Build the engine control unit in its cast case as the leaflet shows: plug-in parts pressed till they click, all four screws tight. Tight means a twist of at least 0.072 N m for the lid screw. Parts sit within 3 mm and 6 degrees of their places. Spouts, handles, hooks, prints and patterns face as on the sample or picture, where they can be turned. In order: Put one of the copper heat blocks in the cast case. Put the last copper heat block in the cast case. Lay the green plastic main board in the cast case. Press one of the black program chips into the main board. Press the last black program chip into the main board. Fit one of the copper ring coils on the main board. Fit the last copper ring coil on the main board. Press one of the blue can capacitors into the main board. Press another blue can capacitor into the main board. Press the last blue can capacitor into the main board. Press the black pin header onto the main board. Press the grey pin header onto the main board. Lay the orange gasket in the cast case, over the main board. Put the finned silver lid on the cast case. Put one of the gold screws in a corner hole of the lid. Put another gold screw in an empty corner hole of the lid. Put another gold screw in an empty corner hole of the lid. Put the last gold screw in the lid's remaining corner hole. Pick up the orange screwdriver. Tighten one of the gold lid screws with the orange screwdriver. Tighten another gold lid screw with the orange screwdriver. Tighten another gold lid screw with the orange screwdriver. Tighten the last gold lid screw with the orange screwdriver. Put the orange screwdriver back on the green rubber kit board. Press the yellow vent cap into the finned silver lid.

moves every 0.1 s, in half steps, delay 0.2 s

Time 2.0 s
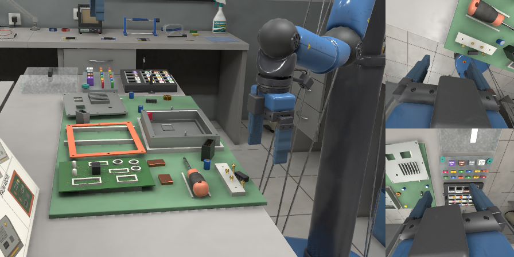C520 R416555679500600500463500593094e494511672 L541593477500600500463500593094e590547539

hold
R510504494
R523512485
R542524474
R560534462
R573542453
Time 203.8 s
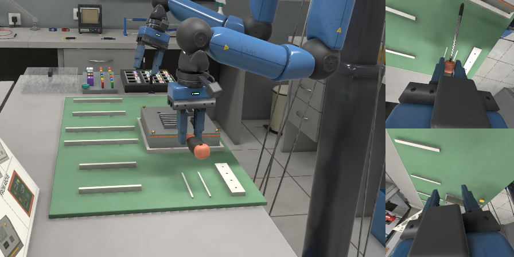C520 R463586624476587457576544547056e553552636 L499595502502600503590497543026e572552526

R478460403464468550500 L439490583509428490500
R481460408468474551500 L439490583507428488500
R483464417471480548500 L439490581507428488500
R488472437478484537500 L439488581506428487500
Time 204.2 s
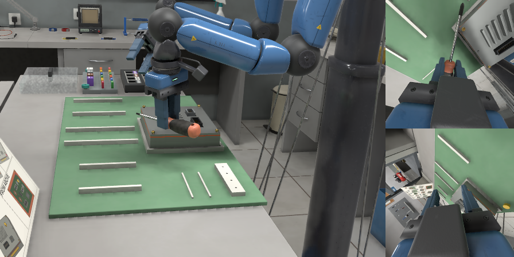C520 R458578603462560430541579546056e559552635 L485593520507599511554487583026e559549526

R492482459485490525500 L439488583504428485500
R495490480492496514500 L439488583505428483500
L439488583505428481500
L441488582503428480500
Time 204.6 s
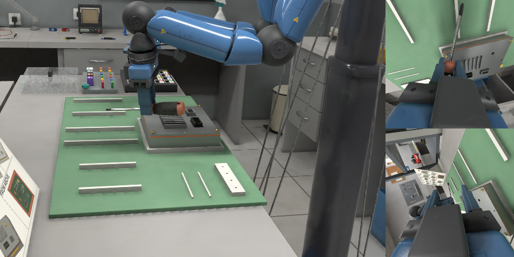C520 R456574593458543420520590538056e560552635 L472591538510598518501481598026e545544529

L441488582501430480500
L439488581500430477500
L440488579500430477500
R500500500 L442490578500434477500
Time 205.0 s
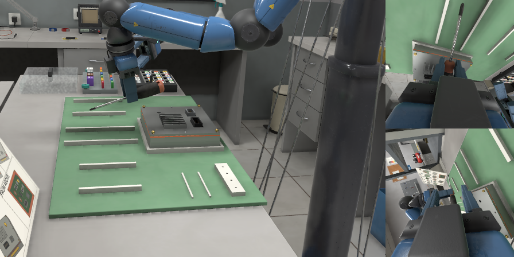C520 R456574593458543420520590538056e560552635 L458588556515595526448485584026e529535534

L446490570500440477500
L458490555499452481500
L472494536499466487500
L485496517
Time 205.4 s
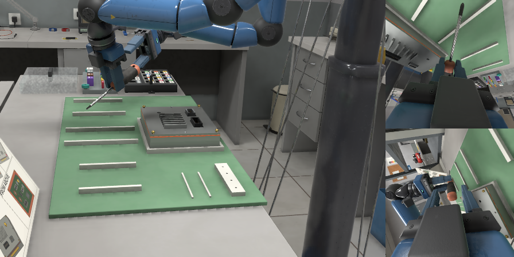C520 R455574593458543420520590538056e560552635 L447586571518593532416498554026e515522540

L495498503500494500500
L501500498500498500500
L502500499
hold
